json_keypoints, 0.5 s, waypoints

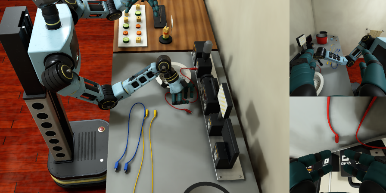R 614 -225 925, 50 -41 -77, 63 78 0, 24, tips 19 -20 109, 19 20 109, -19 20 109, -19 -20 109. L 431 67 1239, -18 -96 -22, -98 16 11, 112, tips 19 66 131, 19 -66 131, -19 -66 131, -19 66 131. Base. Camera 332 -1041 1981, 6 63 -77, 99 -10 0
{"right": {"points": [554.6, -176.6, 1017.2, 600.3, -242.4, 925.2, 628.0, -208.3, 925.0], "thumb": [18.6, -20.0, 108.6], "index": [18.6, 20.1, 109.3], "middle": [-18.6, 19.9, 108.7], "ring": [-18.6, -19.8, 108.8]}, "left": {"points": [452.4, 181.7, 1264.9, 366.4, 77.0, 1246.0, 495.6, 56.2, 1231.7], "thumb": [18.6, 66.1, 131.0], "index": [18.6, -66.2, 131.0], "middle": [-18.6, -66.2, 131.0], "ring": [-18.6, 66.2, 131.0]}, "base": [0.0, 0.0, 0.000]}

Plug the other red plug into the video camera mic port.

{"right": {"points": [552.9, -178.9, 949.5, 609.8, -254.5, 872.5, 638.0, -220.8, 872.7], "thumb": [18.6, -20.4, 108.6], "index": [18.6, 20.7, 109.0], "middle": [-18.6, 20.7, 108.9], "ring": [-18.6, -19.7, 108.9]}, "left": {"points": [452.5, 181.7, 1264.8, 366.5, 77.0, 1245.8, 495.8, 56.2, 1231.7]}, "base": [0.3, -0.1, 0.000]}
